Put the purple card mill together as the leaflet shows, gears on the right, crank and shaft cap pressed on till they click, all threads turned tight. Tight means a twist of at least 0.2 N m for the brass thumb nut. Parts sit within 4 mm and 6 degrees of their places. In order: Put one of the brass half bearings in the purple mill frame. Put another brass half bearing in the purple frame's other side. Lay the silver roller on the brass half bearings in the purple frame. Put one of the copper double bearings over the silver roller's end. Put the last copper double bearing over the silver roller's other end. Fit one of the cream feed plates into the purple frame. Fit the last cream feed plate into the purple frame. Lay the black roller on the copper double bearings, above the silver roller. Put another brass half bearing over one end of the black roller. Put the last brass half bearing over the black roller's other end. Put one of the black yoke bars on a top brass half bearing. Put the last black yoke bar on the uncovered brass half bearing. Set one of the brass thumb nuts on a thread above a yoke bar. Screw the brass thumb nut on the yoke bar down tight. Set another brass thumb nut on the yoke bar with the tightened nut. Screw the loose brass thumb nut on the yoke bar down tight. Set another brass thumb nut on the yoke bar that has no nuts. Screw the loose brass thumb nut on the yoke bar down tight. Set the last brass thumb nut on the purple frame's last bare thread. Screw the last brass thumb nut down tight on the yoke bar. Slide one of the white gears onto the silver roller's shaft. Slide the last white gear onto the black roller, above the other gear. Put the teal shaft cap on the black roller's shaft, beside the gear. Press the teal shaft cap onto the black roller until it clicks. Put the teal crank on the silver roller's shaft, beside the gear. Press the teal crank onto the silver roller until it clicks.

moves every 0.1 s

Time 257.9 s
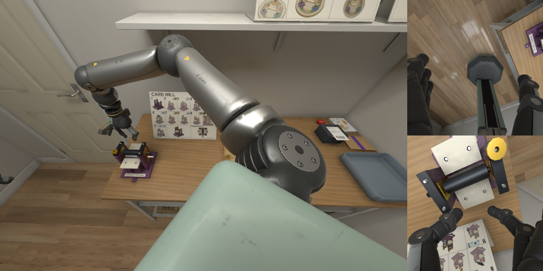C547 R410627364497600501406496533037t500472645i523597633m500527647r477599632e484535352 L361586273500600500560500580126t500576645i523426647m500426647r477426647e393502204 E446548

R544496543500501500500i500505496r500504497
R546496539
R550499535
R554502530e541499514
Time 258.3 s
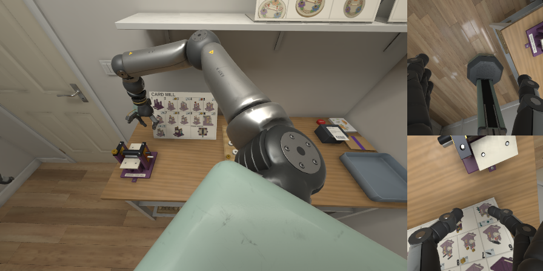C547 R431627381496600501406496534037t500472645i523603629m500527647r477603629e503535361 L361586273500600500560500580126t500576645i523426647m500426647r477426647e393502204 E446548

R557504523500501499500
R559506512
R560508505
R561510500
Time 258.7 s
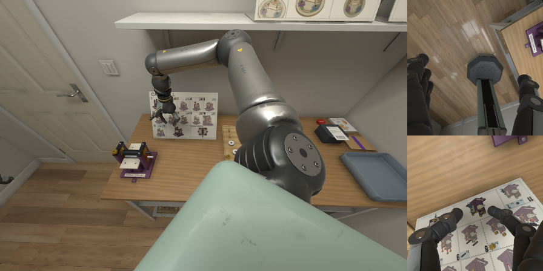C547 R456630388497600501406497535037t500472645i523602629m500527647r477603629e526536365 L361586273500600499560500580126t500576645i523426647m500426647r477426647e393502204 E446548

R561511497500501500500
R561511495
R560511495
R560511496
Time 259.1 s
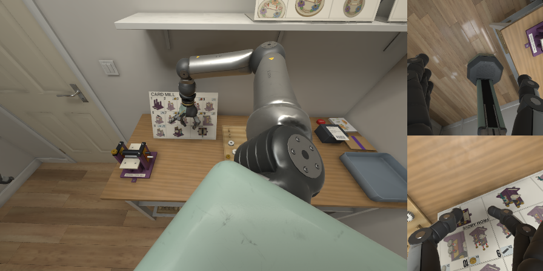C547 R482635387496600501407496536037t500472645i523602629m500527647r477603629e552544364 L361586273500600499560500580126t500576645i523426647m500426647r477426647e393502204 E446548

R560511496500501499500
R561511495
R559511495
R548508497e535520480
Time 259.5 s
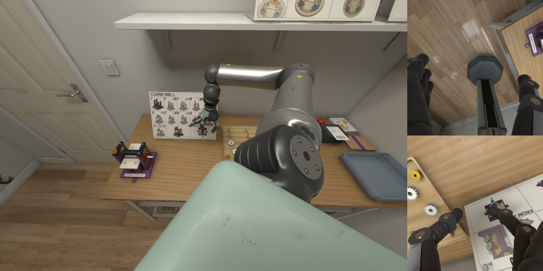C547 R509641386496600501407496536037t500472645i523602629m500527647r477603629e576557354 L361586273500600499560500580126t500576645i523426647m500426647r477426647e393502204 E446548

R537505499e524508483 Le500500503
R532505499501501499500e521502485
R535507499e520501485
R546508502e525498479
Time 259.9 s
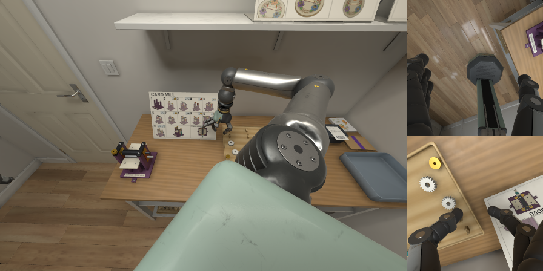C547 R524644386497600501407496537037t500472645i523602629m500527647r477603629e587560346 L361586273500600499560500580126t500576645i523426647m500426647r477426647e393503205 E446548

R557509505e527492476
R561509507e523484477 Le500501502
R561509509500501499500e517478481
R560509511e511478486
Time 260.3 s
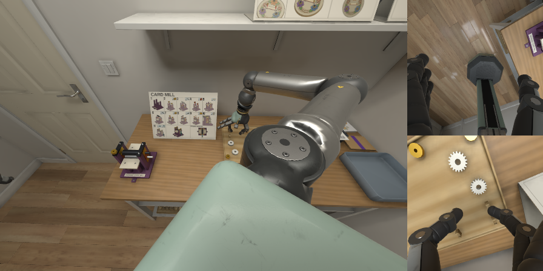C547 R549649389497600501407497537037t500472645i523602629m500527647r477603629e597553336 L361586273500600500560500580126t500576645i523426647m500426647r477426647e392503205 E446548

R559509513
R559509513
R560510512
R561510512
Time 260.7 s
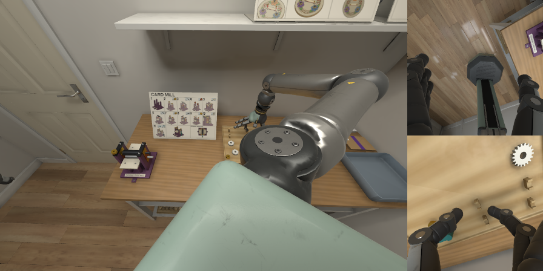C547 R576654395497600501407497538037t500472645i523602629m500527647r477603629e600549331 L360587273500600499560500580126t500576645i523426647m500426647r477426647e392503205 E446548

R560510511
R558509512501501499500
R552508511
R541506508
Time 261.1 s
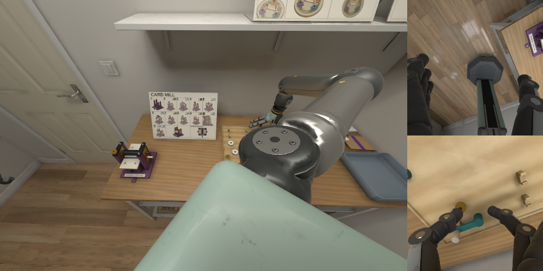C547 R600658401497600501408496539037t500472645i523602629m500527647r477602629e598549334 L360586273500600500560500580126t500576645i523426647m500426647r477426647e392503205 E446548

R527503504
R514501501
hold
hold
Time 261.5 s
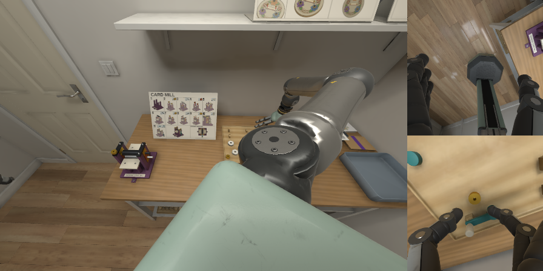C547 R608660402497600501408497539037t500472645i523602629m500527647r477602629e596550336 L360587273500600499560500580126t500576645i523426647m500426647r477426647e392503205 E446548

hold
hold
hold
R499499499
hold
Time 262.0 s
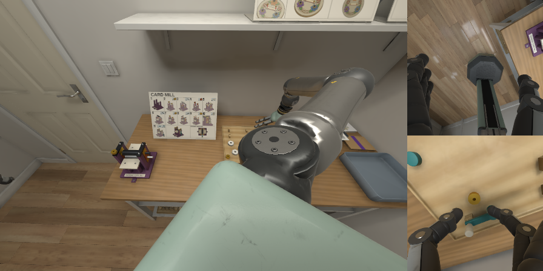C547 R607660403497600502408497539037t500472645i523602629m500527647r477602629e596550336 L360586273500600499560500580126t500576645i523426647m500426647r477426647e392503205 E446548

hold
hold
R500507499500502500500
R500515499500504500500
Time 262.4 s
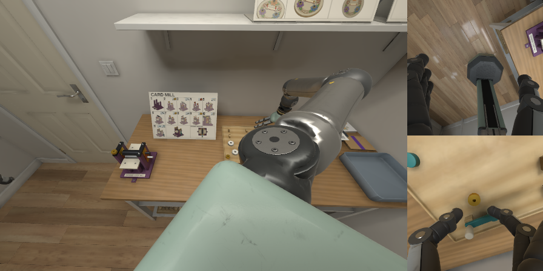C547 R608662403497600501409497541037t500472645i523602629m500527647r477602629e596551337 L360586273500600499560500580126t500576645i523426647m500426647r477426647e392503205 E446548

R500517500500504500500
R500515499500503500500
R500513499
R500512498
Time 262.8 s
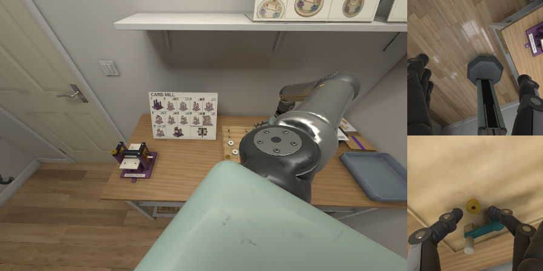C547 R607669403497600501410497544037t500472645i523602629m500527647r477602629e593554339 L360587273500600499560500580126t500576645i523426647m500426647r477426647e392503205 E446548

R500511498
R500510498
R500505499
hold
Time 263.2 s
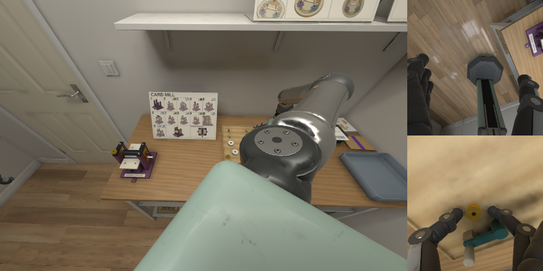C547 R607673403497600501410497544037t500472645i523602629m500527647r477602629e592556341 L360587273500600499560500580126t500576645i523426647m500426647r477426647e392503205 E446548

hold
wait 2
Rt500501501m500498500
R500499499500501500500t500504501m500494500
Rt500504500
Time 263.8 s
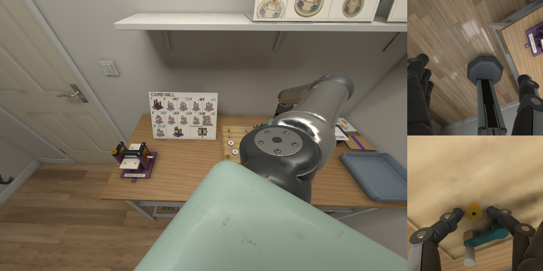C547 R607673403497600501411497545032t500474645i523602629m500524647r477602629e592556341 L360586273500600499560500580126t500576645i523426647m500426647r477426647e392503205 E446548

Rt500505500m500494500
Rt500506500m500494500
Rm500494500
Rt500505500m500494500
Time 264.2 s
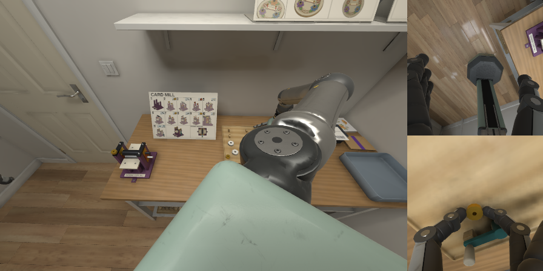C547 R607673403497600501411497545022t500478645i523602629m500518647r477602629e592556341 L360587273500600499560500580126t500576645i523426647m500426647r477426647e392503205 E446548

R500499498500499500500t500503499m500495498
Rt500509497i500497503m500487495r500498502
Rt500514494i500494505m500478490r500495505
Rt500516493i500494505m500476488r500492506
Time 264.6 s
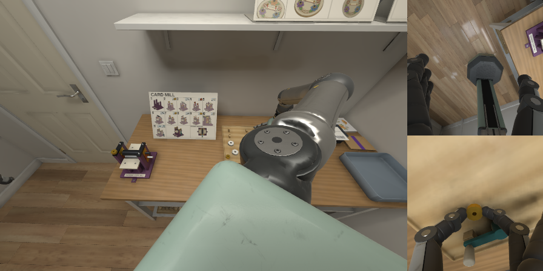C547 R607673403497600501410497544019t500480645i523599632m500516647r477599632e592556341 L360587273500600499560500580126t500576645i523426647m500426647r477426647e392503205 E446548

Rt500517494i500494505m500476489r500493506
R500496499t500516494i500494505r500494505e501505498
R500487499i500494505m500476489r500493505e505500497
R498478498500499500500i500494504
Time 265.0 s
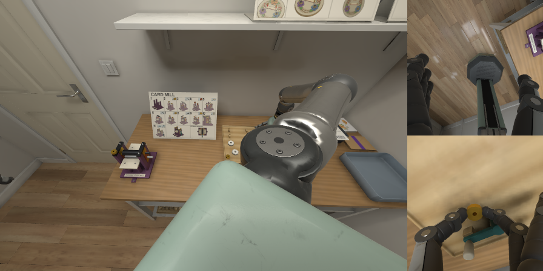C547 R607669403497600501410497544018t500480645i523592638m500516646r477591639e593556340 L360586273500600499560500580126t500576645i523426647m500426647r477426647e392503204 E446548

R485477494500492500500
R470481492500483500500i500497502r500496502
R455486490500475500500i500496503r500496502
R445491489500470500500i500495503r500495503
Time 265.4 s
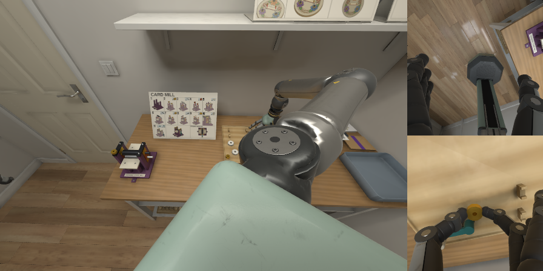C547 R592662400497600501401497516018t500480645i523588641m500516646r477585642e597550335 L360586273500600499560500580126t500576645i523426647m500426647r477426647e392503205 E446548

R441493488499468500500i500498501r500495503
R439494487499466501500i500501499
R441494486499467501500i500499500r500498501e493502508
R441493486500467500500e493505509
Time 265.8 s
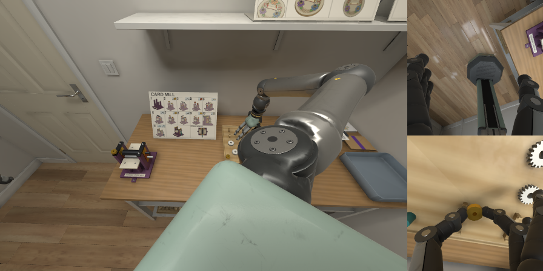C547 R566660395497600499406497466018t500480645i523585642m500516646r477581644e596548337 L360586273500600499560500580126t500576645i523426647m500426647r477426647e392502205 E446548

R442493487500467500500i500496502
R440493487500467501500i500496502r500499500
R440494486499467500500
R440493487499468500500
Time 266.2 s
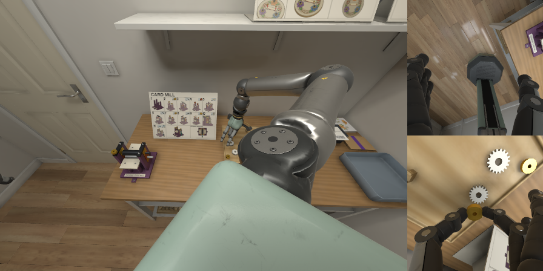C547 R540657389498600497435497424018t500480645i523581644m500516646r477580644e590551343 L360587273500600499560500580126t500576645i523426647m500426647r477426647e392503205 E446548

R440494487500468500500i500497501r500498501
R441494486500467500500
R442493486500467500500
R441493486500467501500i500498501r500498500
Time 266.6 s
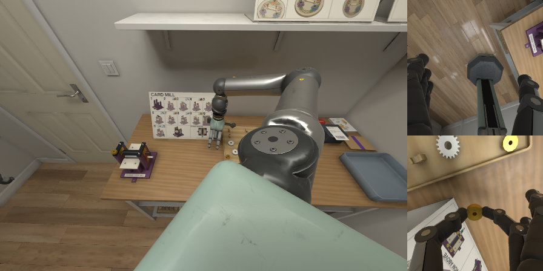C547 R514655384499600497480497402018t500480645i523579645m500516646r477579645e577557353 L361586273500600499560500580126t500576645i523426647m500426647r477426647e392503205 E446548

R441493486500468500500
R441493486500468500500
R441494486500467500500e450510520
R440494486500467500500e445503518
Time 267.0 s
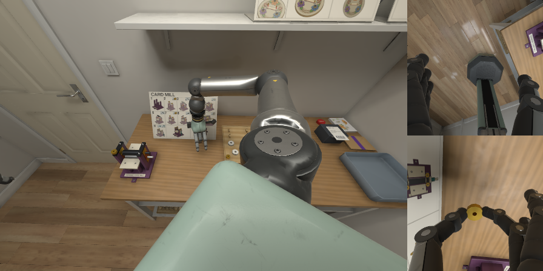C547 R488652379501600497530497405018t500480645i523577645m500516646r477577645e559562362 L361586273500600499560500580126t500576645i523426647m500426647r477426647e393502204 E446548

R440492486500467500500e442495515
R442492485500467500500e439485512
R442490486500467500500e438477507
R442486487500467501500e437470501 Le500503504
